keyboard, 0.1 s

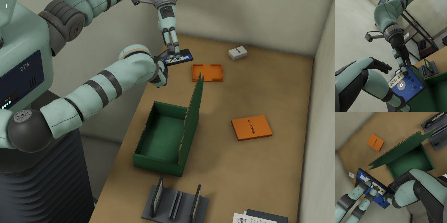R -11 898 964, 14 25 96, 22 94 -28, 0, tips 13 32 104, 17 45 105, 6 45 105. L 9 872 998, 14 95 -29, -20 32 93, 81, tips 13 9 104, 18 -87 105, 3 -88 105. Base. Camera 1211, 0 75 66, 100 0 0

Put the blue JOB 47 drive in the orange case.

L> d1 f6 s2
